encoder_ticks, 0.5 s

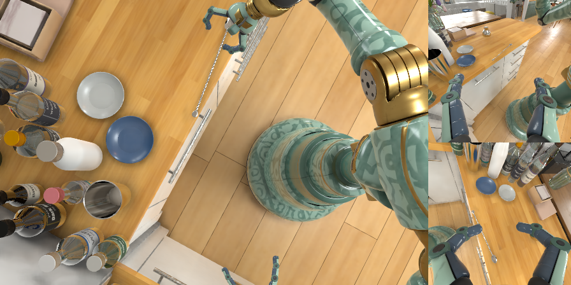R joints 0 58 47 135 -105 99 -105, 311 -339 1217, 72 7 -69, 44 -82 38, 37, tips 0 -25 85, 0 23 85. L joints 41 42 -19 106 -66 82 -139, 366 92 1178, -6 -92 -39, -100 7 -2, 83, tips 0 50 96, 0 -49 97. Torso joints 496. Camera 381 -98 1950, -2 -7 -100, -96 28 0
2053,2710,2581,3584,852,3177,854,37,0,-25,85,0,23,85,2511,2527,1827,3259,1295,2983,464,83,0,50,96,0,-49,97,496

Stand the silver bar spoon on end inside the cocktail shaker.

1966,2714,2410,3540,756,3126,790,21,0,-18,84,0,14,84,2511,2527,1827,3259,1295,2983,464,83,0,50,96,0,-49,97,496
